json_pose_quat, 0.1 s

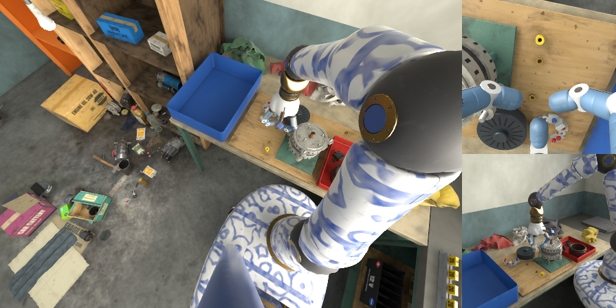R 393 205 163, 0 -1 -100, 34 94 -1, 26, tips 0 -26 133, 17 10 133, -16 9 133. Base. Camera -8 179 710, 35 19 -91, 48 -88 0
{"arm": {"position": [0.393, 0.205, 0.163], "rotation": [0.001, -0.171, -0.985, 0.005], "gripper": 0.026, "thumb": [0.000, -0.026, 0.133], "index": [0.017, 0.010, 0.133], "middle": [-0.016, 0.009, 0.133]}, "base": [0.000, 0.000, 0.000]}

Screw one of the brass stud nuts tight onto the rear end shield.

{"arm": {"position": [0.392, 0.205, 0.137], "rotation": [0.000, -0.171, -0.985, 0.003], "gripper": 0.022, "thumb": [0.000, -0.020, 0.133], "index": [0.016, 0.009, 0.133], "middle": [-0.015, 0.009, 0.133]}}
